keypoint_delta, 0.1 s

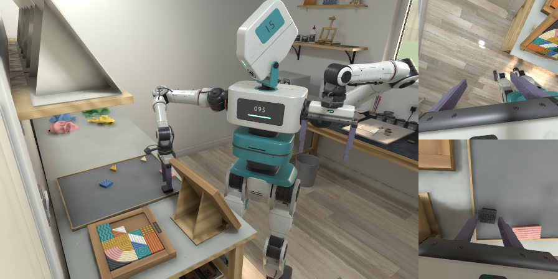R -200 755 1166, 0 100 0, -41 0 91, 59. L 384 422 842, 0 100 0, -90 0 44, 128. Base. Camera 804, 0 41 91, 100 -1 0

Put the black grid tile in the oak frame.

R500507500 L500500500 B500500500
